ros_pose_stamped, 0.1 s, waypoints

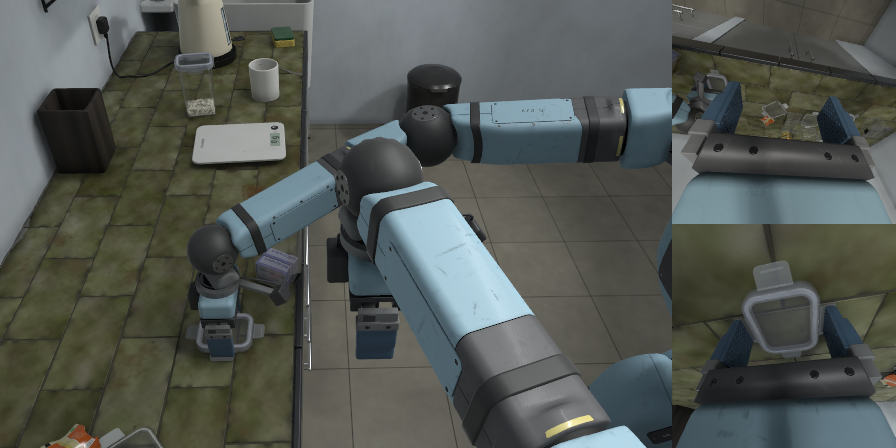R 799 -181 819, 0 1 -100, 0 100 1, 89. L 583 51 1112, 0 0 -100, 0 100 0, 94. Camera 637 491 1600, -3 -77 -64, -100 3 1
right_pose: {position: {x: 0.7987, y: -0.1811, z: 0.8192}, orientation: {x: 0.001, y: 1.000, z: 0.003, w: 0.001}}
right_gripper: {position: 0.0889}
left_pose: {position: {x: 0.5830, y: 0.0509, z: 1.1117}, orientation: {x: 0.000, y: 1.000, z: 0.000, w: 0.000}}
left_gripper: {position: 0.0940}

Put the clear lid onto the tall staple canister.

right_pose: {position: {x: 0.7989, y: -0.1815, z: 0.8168}, orientation: {x: 0.002, y: 1.000, z: 0.002, w: 0.000}}
right_gripper: {position: 0.0680}
left_pose: {position: {x: 0.5835, y: 0.0509, z: 1.1115}, orientation: {x: 0.000, y: 1.000, z: 0.000, w: 0.000}}
